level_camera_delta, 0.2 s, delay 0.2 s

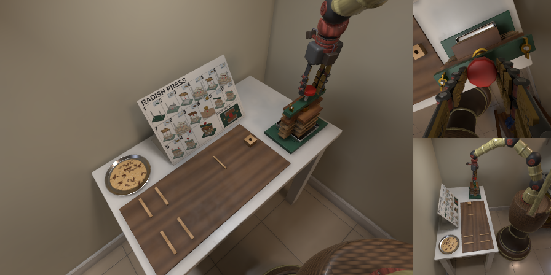R 331 563 654, 0 100 1, 96 0 29, 48. Camera 801, -6 78 62, 100 8 0

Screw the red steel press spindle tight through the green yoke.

R500500501500510501515
